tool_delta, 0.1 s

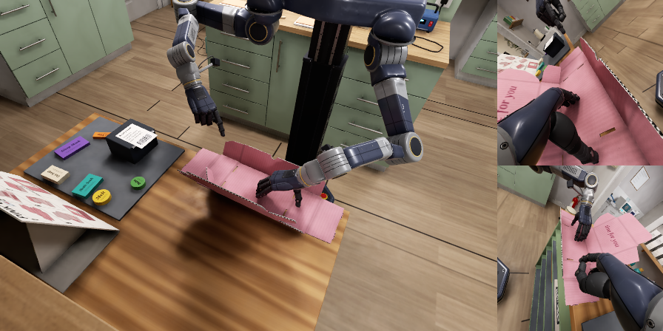R -106 644 778, 6 100 -5, 54 -8 -84, 0, tips 33 78 95, 29 110 122, 6 40 64, -10 38 59, -22 37 55. L 123 734 553, -6 100 -7, 92 3 -40, 96, tips 15 14 122, 21 -106 124, 4 -106 125, -13 -107 122, -28 -103 103. Base. Camera 1609, 3 73 68, 100 -4 0

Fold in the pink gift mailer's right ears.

R532480518498474486500t500501500i501499500m500500500r500499500l501500501 L503502514499502502494t495493501i500500500m503508502r499501500l499499500 B500500500
